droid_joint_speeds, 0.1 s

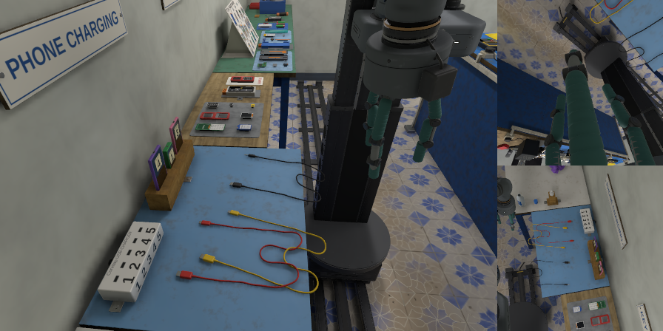R joints 18 0 36 98 -10 62 -32, 552 -129 278, -9 13 -99, -13 -98 -12, 82. Torso joints 921. Base. Camera 996 -315 588, -79 -10 -61, -10 99 -3

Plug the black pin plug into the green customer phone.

[0.34, 0.21, 0.06, 0.46, 0.24, -0.29, -0.30, 0.68, 0.000, 0.000, 0.000, 0.00]
